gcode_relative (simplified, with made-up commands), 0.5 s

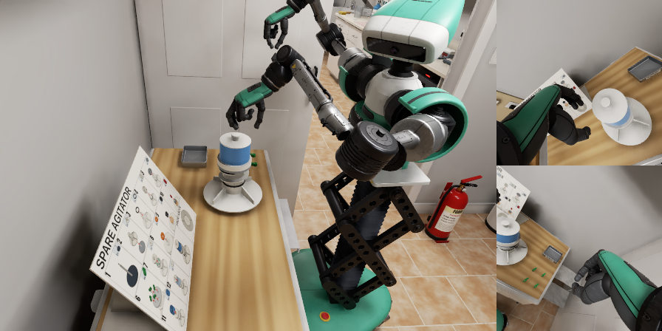R 363 -288 465, 0 0 -100, 100 0 0, 0, tips 16 36 122, 17 54 123, 6 43 73, -10 40 65, -21 39 59. L 482 75 326, -1 0 -100, -100 -1 1, 45, tips 15 -17 124, 24 -77 125, 7 -77 125, -10 -40 66, -21 -39 59. Base. Camera 571 923 751, -10 -83 -56, -99 8 6

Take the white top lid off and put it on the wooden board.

T1 G91 G1 X-0.2 Y-1.9 Z-0.2 A0.0 B0.0 C0.0 S7.6
T1 M100 (thumb) -0.6 -7.6 2.5
T1 M100 (index) -1.5 8.9 2.7
T1 M100 (middle) 0.0 0.0 1.9
T1 M100 (ring) 0.0 0.1 1.4
T2 G91 G1 X23.4 Y-48.9 Z-30.9 A0.2 B-0.3 C0.0 S45.4
